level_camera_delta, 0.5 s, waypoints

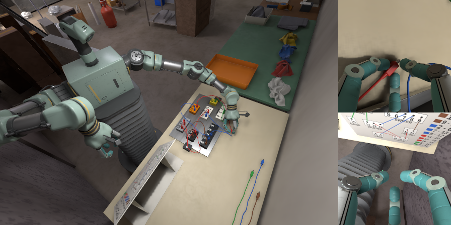R -291 546 246, 0 100 0, -81 0 -58, 23, tips 0 -19 146, 17 9 147, -17 10 147. L 330 928 501, 5 78 -63, 6 -63 -78, 19, tips 0 18 147, 15 -9 146, -14 -8 147. Base. Camera 947, -8 80 59, 99 10 0

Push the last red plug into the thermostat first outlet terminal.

R500500499500500500501t500500500i500500500m500500500 L497507500500500500501t500499500i501499500m498498501 B500500500
